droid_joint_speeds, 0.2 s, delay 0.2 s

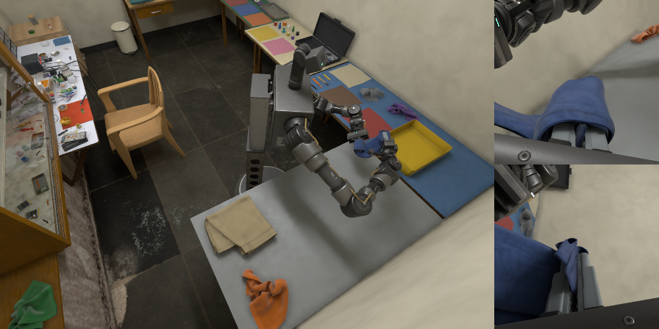R joints 62 45 -70 101 -15 29 144, 564 -77 1082, 12 99 -1, -24 3 97, 4. L joints 34 9 -30 88 -66 14 173, 474 -84 965, -12 -99 0, -78 10 -61, 4. Torso joints 732. Base. Camera -115 -977 2038, -3 56 -83, 100 7 1

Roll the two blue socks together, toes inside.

[-0.09, 0.17, 0.05, 0.51, 0.06, -0.32, -0.16, 0.96, 0.00, 0.00, 0.00, -0.01, 0.00, 0.00, 0.00, 0.96, 0.000, 0.000, 0.000, 0.00]
